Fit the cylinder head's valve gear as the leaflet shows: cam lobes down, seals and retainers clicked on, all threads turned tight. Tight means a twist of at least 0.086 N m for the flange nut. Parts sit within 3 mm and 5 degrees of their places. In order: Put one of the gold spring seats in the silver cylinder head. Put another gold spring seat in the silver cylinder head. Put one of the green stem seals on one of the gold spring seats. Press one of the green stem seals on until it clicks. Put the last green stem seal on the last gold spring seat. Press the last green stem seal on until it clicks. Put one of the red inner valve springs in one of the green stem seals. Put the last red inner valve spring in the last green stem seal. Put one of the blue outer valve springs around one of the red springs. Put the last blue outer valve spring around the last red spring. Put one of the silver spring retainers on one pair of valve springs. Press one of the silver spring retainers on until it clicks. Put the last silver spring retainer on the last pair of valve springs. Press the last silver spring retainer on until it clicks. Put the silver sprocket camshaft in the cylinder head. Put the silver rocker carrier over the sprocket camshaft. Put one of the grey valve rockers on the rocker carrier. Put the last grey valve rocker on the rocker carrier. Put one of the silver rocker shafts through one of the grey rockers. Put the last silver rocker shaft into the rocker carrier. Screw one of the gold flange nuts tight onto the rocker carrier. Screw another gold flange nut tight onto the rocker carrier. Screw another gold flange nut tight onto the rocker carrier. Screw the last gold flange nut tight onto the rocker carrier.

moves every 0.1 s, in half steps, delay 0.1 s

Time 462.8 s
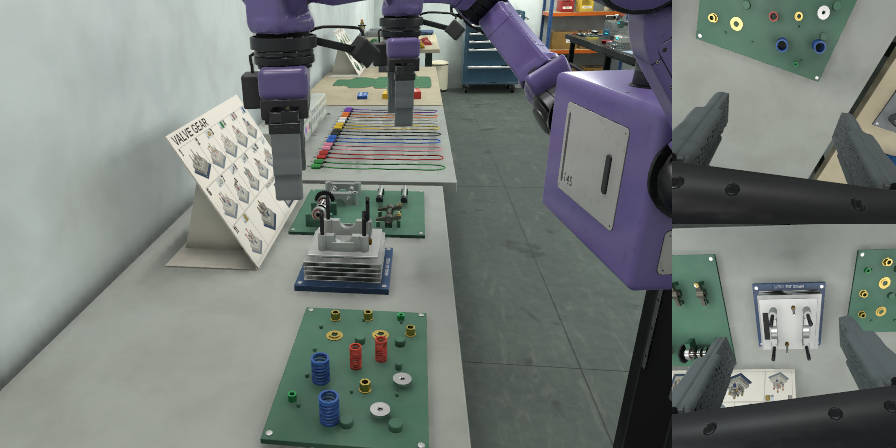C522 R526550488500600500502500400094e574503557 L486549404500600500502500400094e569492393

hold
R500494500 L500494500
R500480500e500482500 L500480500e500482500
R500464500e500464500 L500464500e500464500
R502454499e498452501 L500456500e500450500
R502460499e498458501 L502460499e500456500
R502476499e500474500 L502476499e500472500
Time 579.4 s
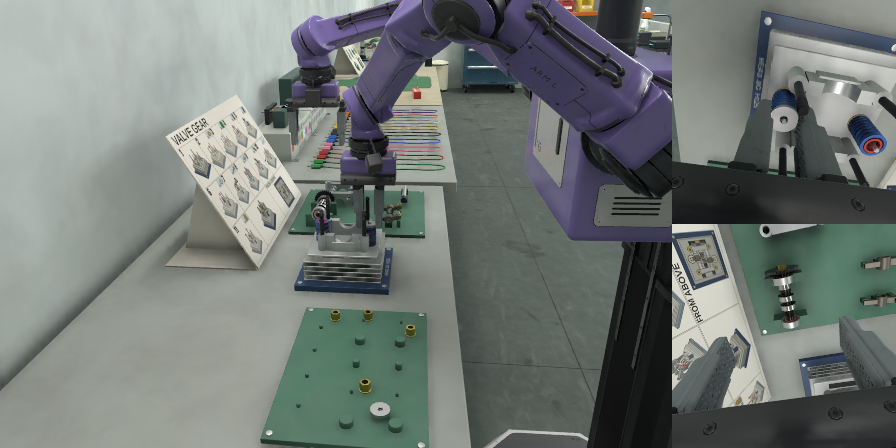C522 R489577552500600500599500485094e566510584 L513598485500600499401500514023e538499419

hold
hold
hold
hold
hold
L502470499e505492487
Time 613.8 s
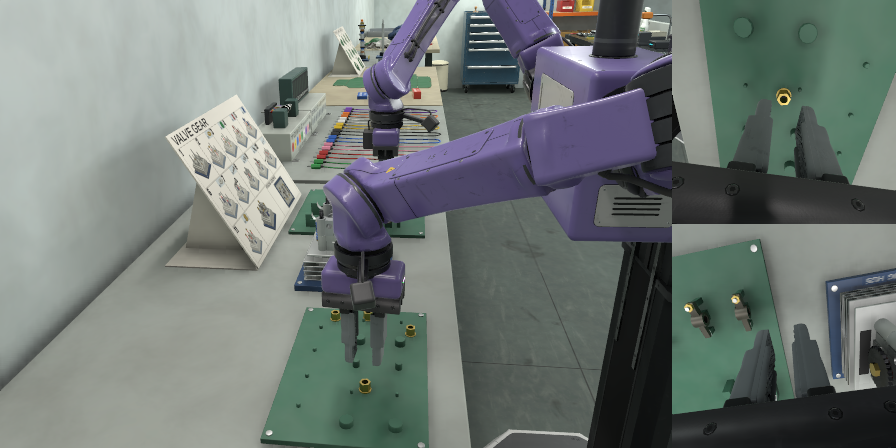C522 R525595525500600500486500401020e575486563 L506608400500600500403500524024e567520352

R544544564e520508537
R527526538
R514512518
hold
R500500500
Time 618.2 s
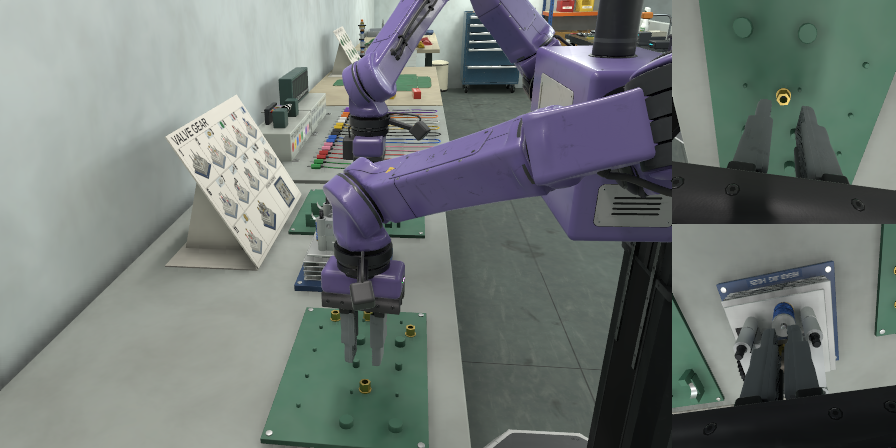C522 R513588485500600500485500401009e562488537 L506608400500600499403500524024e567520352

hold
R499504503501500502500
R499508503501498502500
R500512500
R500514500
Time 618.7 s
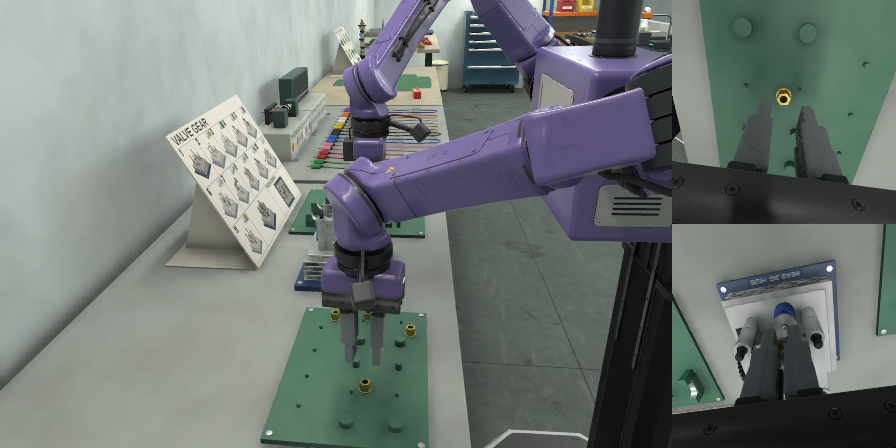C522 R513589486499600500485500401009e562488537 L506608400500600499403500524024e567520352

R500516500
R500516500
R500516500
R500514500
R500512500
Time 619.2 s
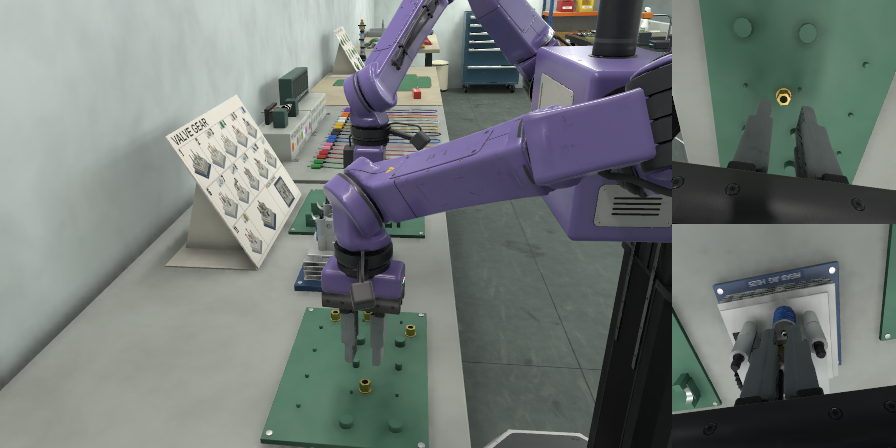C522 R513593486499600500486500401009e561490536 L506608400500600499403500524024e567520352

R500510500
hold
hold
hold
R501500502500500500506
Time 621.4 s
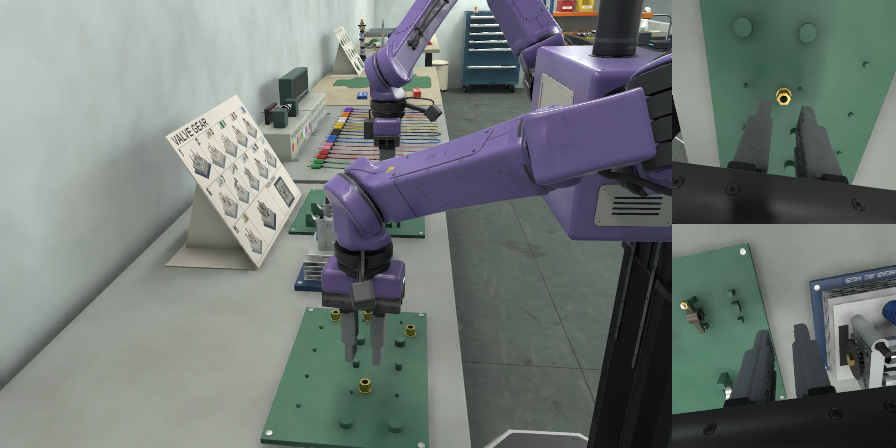C522 R525589521499600499486499401020e577484562 L506608400500600500403500524024e567520352

R539554618e537518567
R541554617e537520562
R537548604e535520552
R530540585e531518541
R519524555e519512525
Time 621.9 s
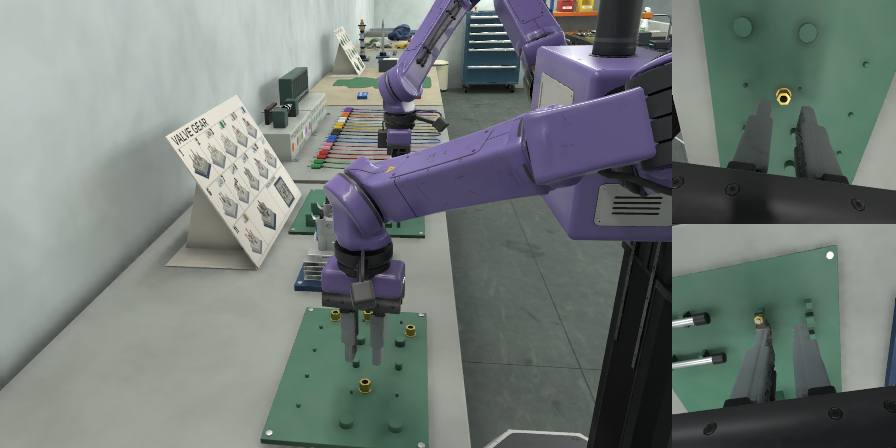C522 R533600545499600499486499401020e585488577 L506608400500600499403500524024e567520352

R509512527e508506509
hold
hold
hold
R500520500502502499500
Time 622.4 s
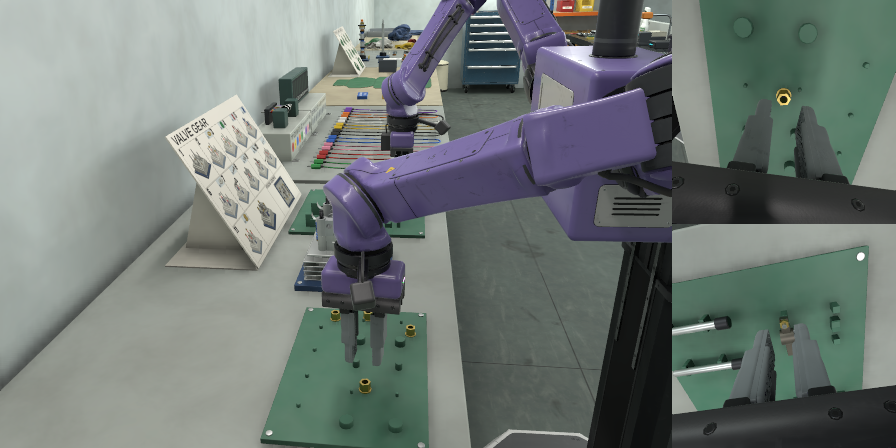C522 R535603550499600500486500401020e588490580 L506608400500600500403500524024e567520352

R500540500
R500556500
R500558500e452518494
R500548500
R500534500
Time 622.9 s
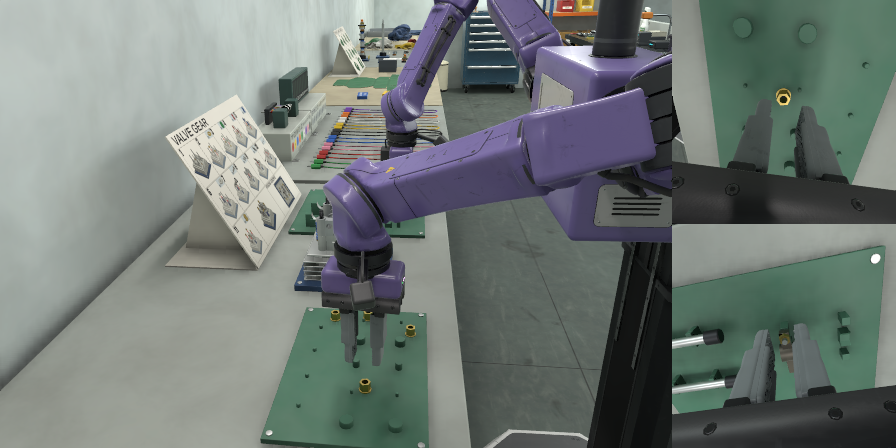C522 R535612550500600500485500401020e580491578 L506608400500600499403500524024e567520352

R500518500
hold
hold
hold
R500500500500500500487
hold
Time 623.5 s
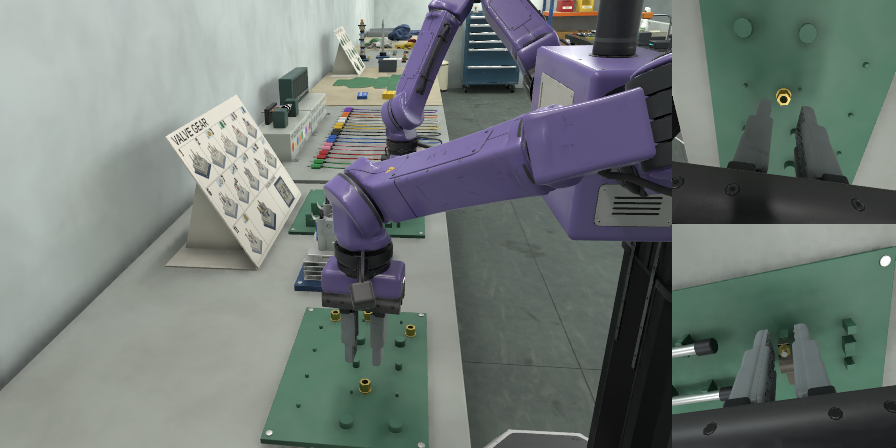C522 R535616550500600500485500401020e577493578 L506608400500600499403500524024e566520352

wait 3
R500500500500500500497
hold
hold
R499468498
R496438495500496500500
R487416484500476500500e555486518
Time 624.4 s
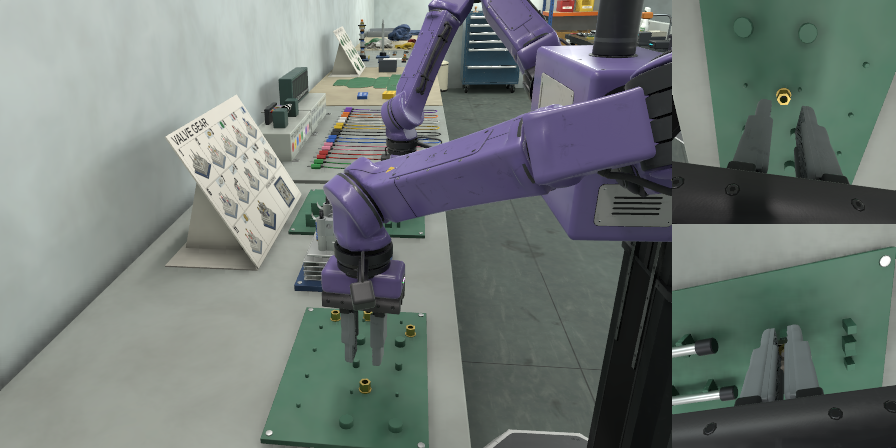C522 R535614550500600501485501401009e577493578 L506608400500600499403500524024e566520352

R479418470500452500500e540500522
R465430452500420500500e509514522
R453442440500398500500e481524517
R446452429500384500500e458530509
R443454426500380500500e448530500
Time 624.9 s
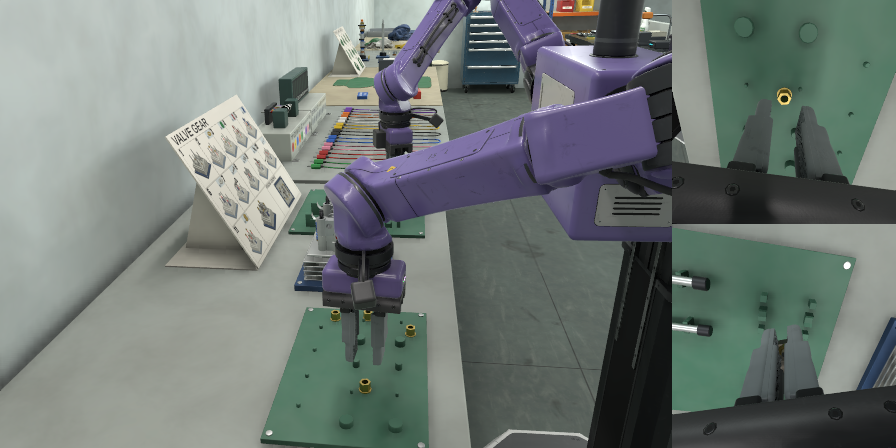C522 R529598543499600501527501404009e584492581 L506607400500600499403500524024e567520352

R443456426500378500500e445530493
R443456426500378500500e442528486
R443456426500378500500e441528479
R444456424498378501500e440528476
R443462422498378501500e437532470
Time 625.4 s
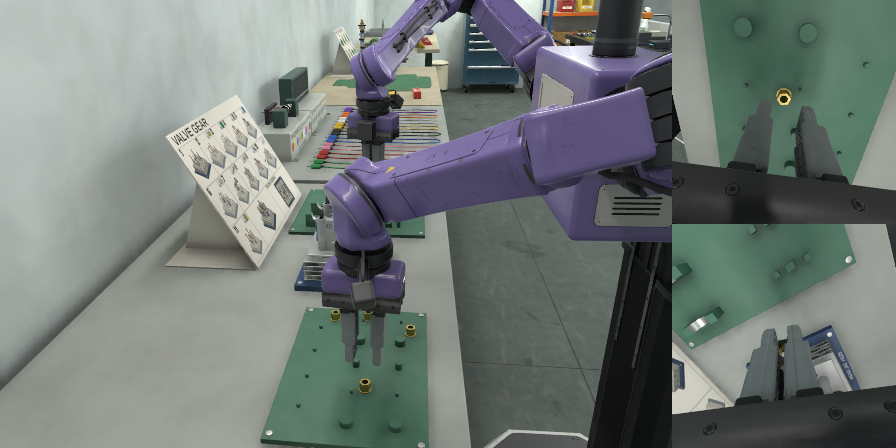C522 R516588526500600501593500464009e571499580 L506608400500600499403500524024e567520352

R441468423498378501500e436534462
R440478421500378500500e433540455
R440486419500378500500e432544448
R437494418498378501500e433550444
R438500420498380501500e436552440
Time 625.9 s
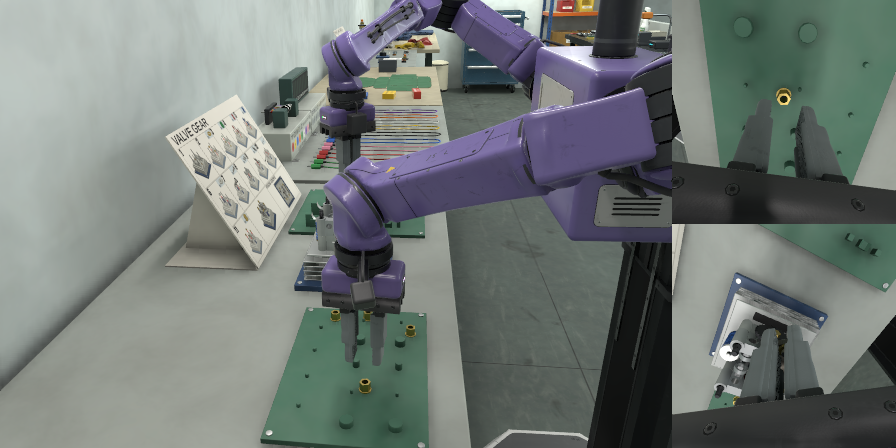C522 R503581509500600500584500554009e557507570 L506608400500600499403500524024e567520352

R442508425498386501500e442556440
R450518434499398503500
R466534456499432503500
R482546477
R493538494
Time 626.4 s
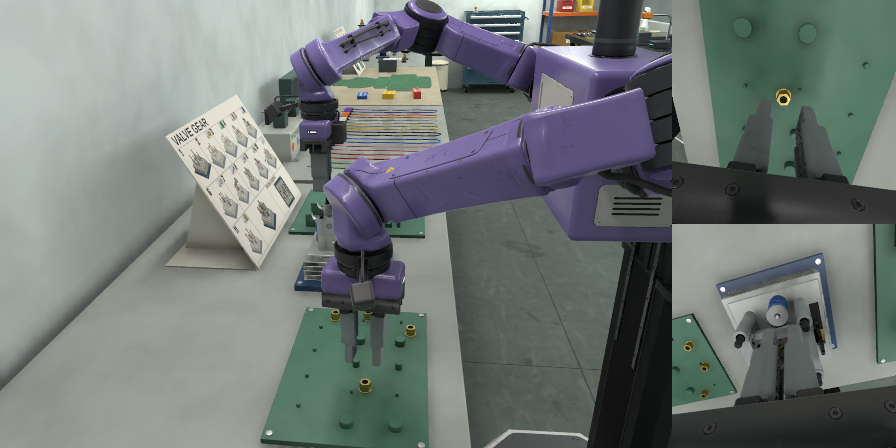C522 R491584494501600500519500598009e544518558 L506608400500600499403500524024e567520352

hold
hold
R500500500500500500500
hold
hold
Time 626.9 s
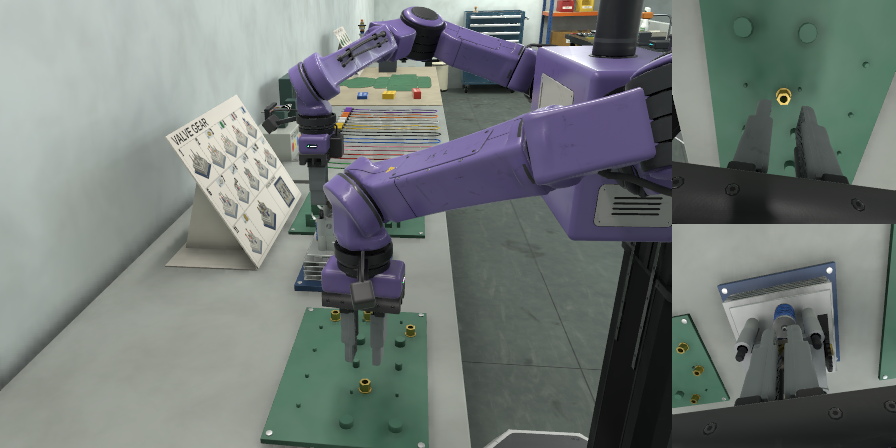C522 R490588493500600499515501599009e543521557 L506608400500600499403500524024e567520352

R501504502
R501510502
R501512502
R500514500
R500514500
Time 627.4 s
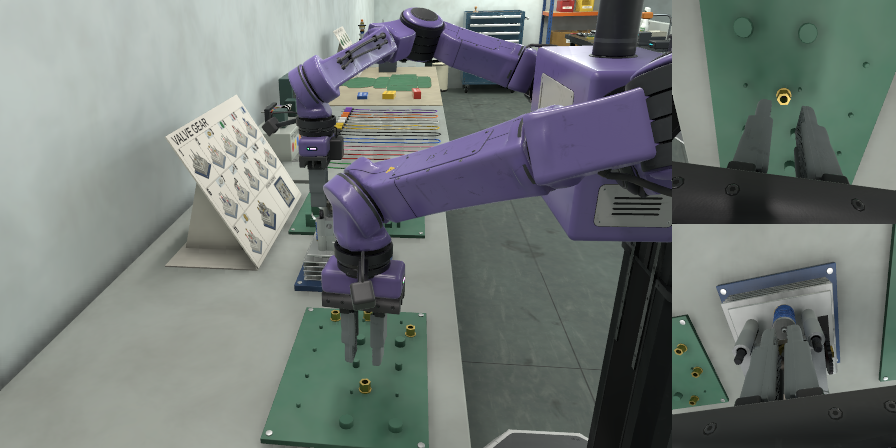C522 R490590493500600500515500599009e543521557 L506608400500600499403500524024e567520352

R502516499
R503516501
R501516502
R500512500
R500510500
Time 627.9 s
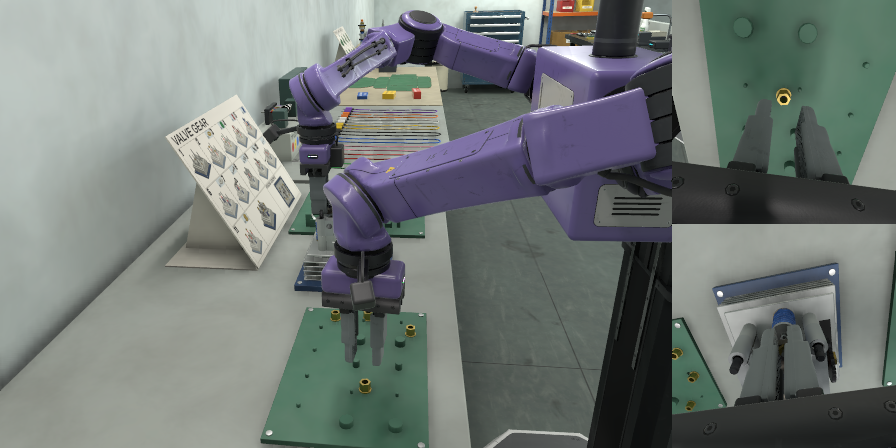C522 R490593493500600500515500599009e543522557 L506608400500600499403500524024e567520352

hold
hold
hold
R500500500500498500506
hold
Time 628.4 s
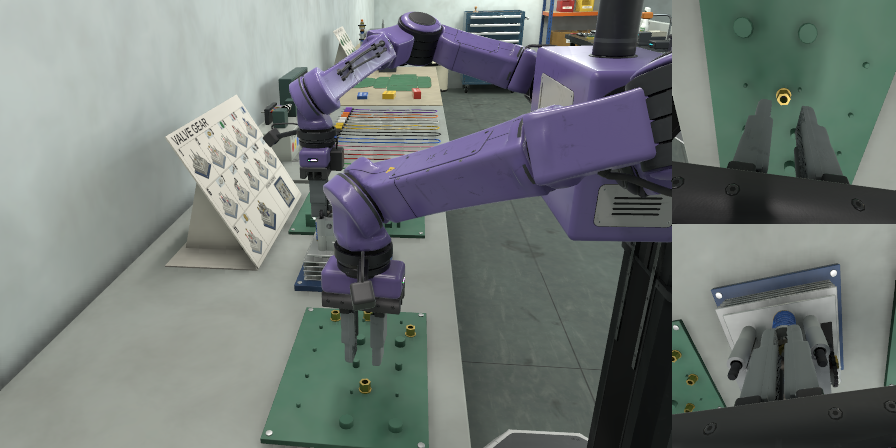C522 R490595493500600499515501599009e542523557 L506608400500600499403500524024e567520352

hold
hold
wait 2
R500470500e503492501
R501440502e507478501
R506416508501502502500e514464507
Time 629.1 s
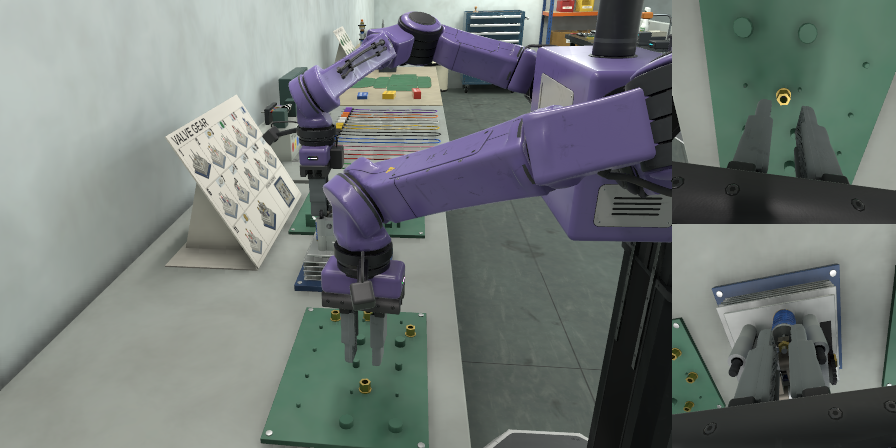C522 R490592493500600499514501599015e542523557 L506608400500600499403500524024e567520352

R514418518502508499500
R529442542500524500500
R543474566500542500511
R558506591500556500500
R567522602500564500500e561484594
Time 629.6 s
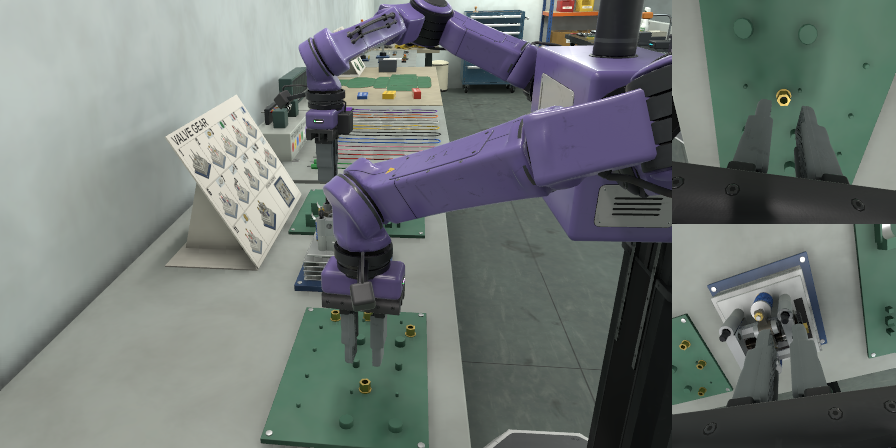C522 R496579501499600500530500595026e548514563 L506608400500600500403500524024e567520352

R571532607499568498500
R571538607499568498500
R571542607501568497500
R571544607501566497500e583512584
R572544609501566497500e586524581
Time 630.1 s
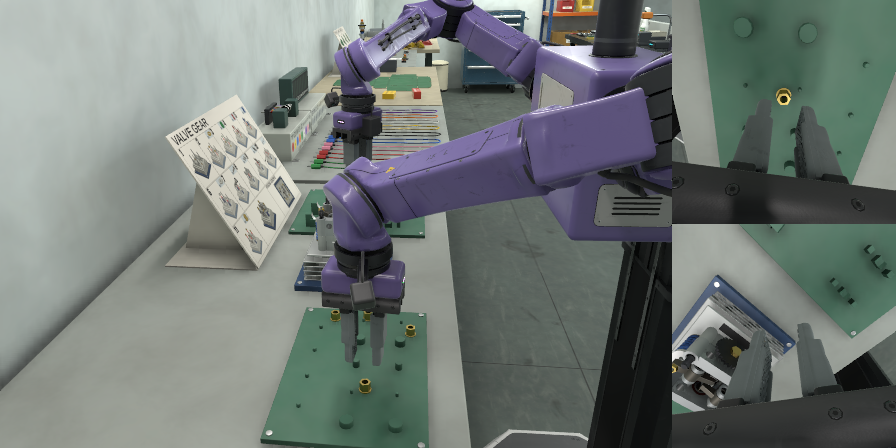C522 R511587524499600500573501569026e564512584 L506608400500600500403500524024e567520352

R572544609501568497500e594534579
R572544609502568499500e601544575
R571544607502568499500
R571544607502566499500
R570542603501566497500
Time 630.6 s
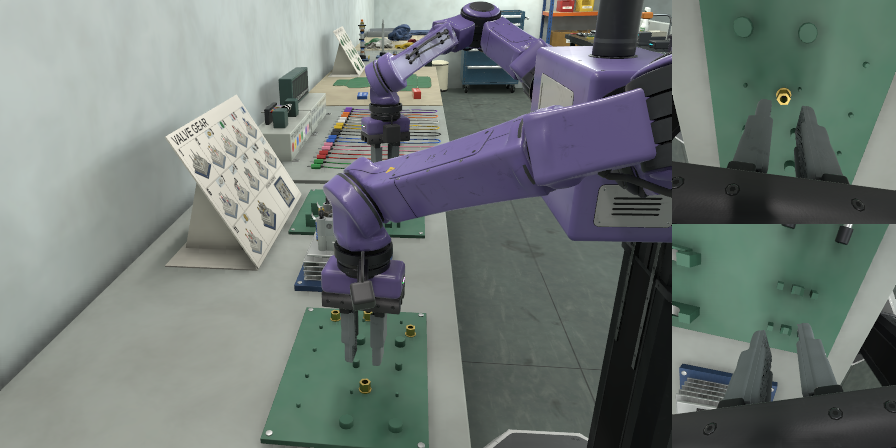C522 R526596548499600500597501524026e585520601 L506608400500600500403500524024e567520352

R563540593499560498500
R554534577501550497500
R535524548502532499500
R516512523
hold
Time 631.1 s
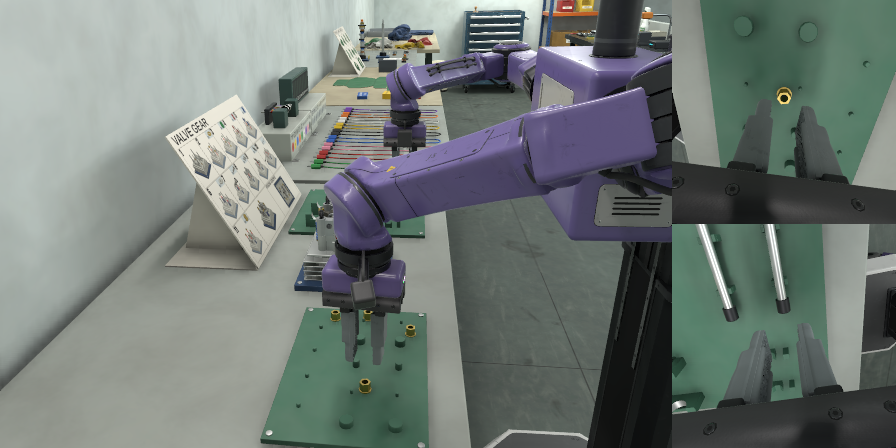C522 R538603565499600499599501487026e609543610 L506607400500600499403500524024e567520352

hold
R501500502
hold
hold
R500522500
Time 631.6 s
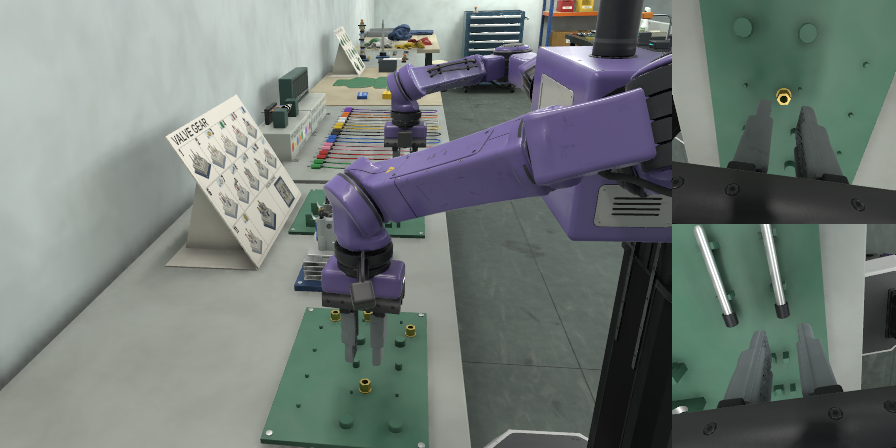C522 R538603565500600500599500486026e610544610 L506608400500600499403500524024e567520352

R500546500
R500566500
R500568500
R501556502500500500500
R500540500
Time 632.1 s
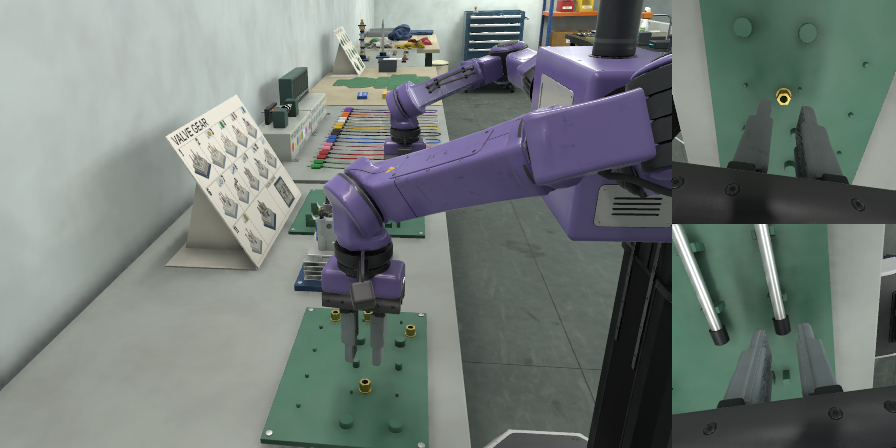C522 R538614565500600500599500486026e608543609 L506608400500600499403500524024e567520352

R502522499
hold
hold
hold
R500500500500500500481
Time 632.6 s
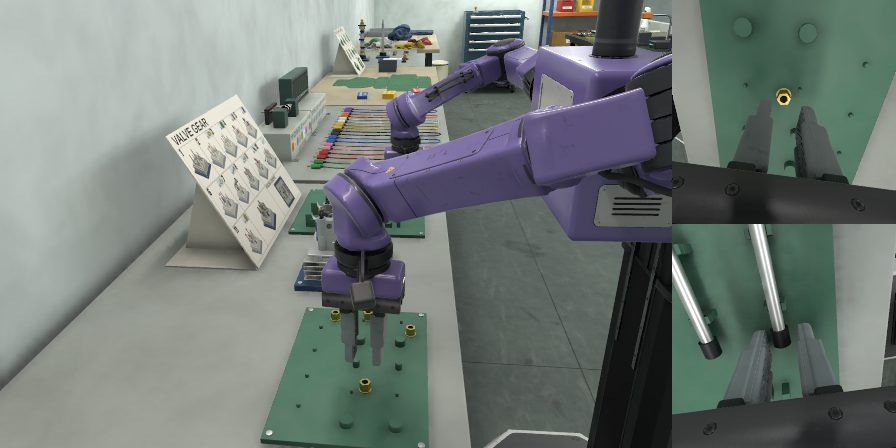C522 R538618565500600500599500486026e607542609 L506608400500600499403500524024e567520352

hold
hold
hold
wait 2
R500468500
R498438496
